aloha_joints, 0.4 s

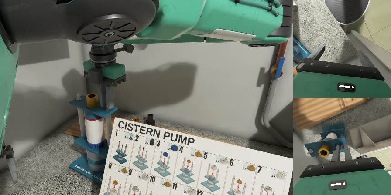R joints 54 69 -72 129 70 -85 -68, 416 -318 1061, 0 0 -100, -81 -58 0, 15. L joints 13 10 -54 116 18 -115 61, 347 3 942, 0 0 -100, 0 100 0, 110. Torso joints 837. Base. Camera -203 -198 1402, 83 -32 -46, -36 -93 0
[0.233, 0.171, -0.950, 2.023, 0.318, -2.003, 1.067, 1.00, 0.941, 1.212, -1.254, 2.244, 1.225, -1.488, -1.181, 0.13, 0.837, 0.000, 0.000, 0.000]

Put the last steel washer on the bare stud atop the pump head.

[0.233, 0.171, -0.950, 2.024, 0.318, -2.004, 1.067, 1.00, 0.920, 1.206, -1.266, 2.232, 1.201, -1.466, -1.183, 0.00, 0.837, 0.000, 0.000, 0.000]
